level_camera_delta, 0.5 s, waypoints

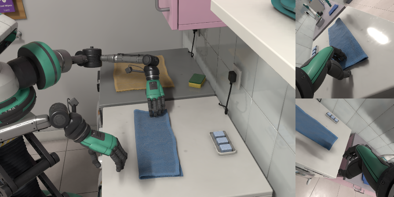R -149 640 678, 1 100 0, 100 -1 7, 44, tips 15 17 124, 21 76 125, 4 76 126, -13 77 122, -28 79 109. L -18 766 1135, 0 100 0, -9 0 100, 45, tips 15 -17 125, 21 -76 126, 4 -76 125, -12 -77 122, -28 -79 109. Camera 786, -3 53 85, 100 5 0

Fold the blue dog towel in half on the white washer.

R500500500t500499500i501500500l500500500 L491501500500501500500t500501500i499500500m500500500r500500500l500500500
